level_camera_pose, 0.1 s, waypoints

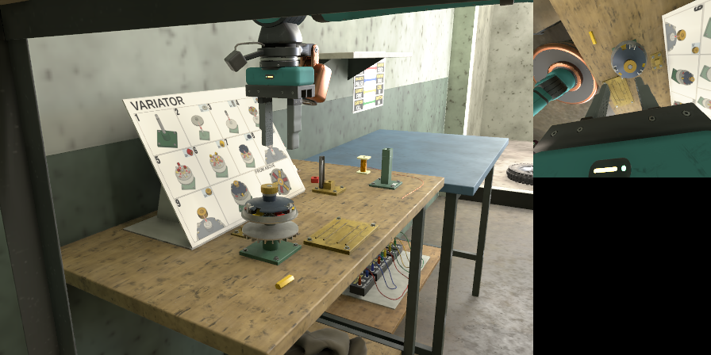R 20 133 736, 0 100 0, -76 0 65, 45. Camera 344, -1 26 97, 100 2 0
R505533434500600500424500565045

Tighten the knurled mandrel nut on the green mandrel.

R507528433500600500419500558045
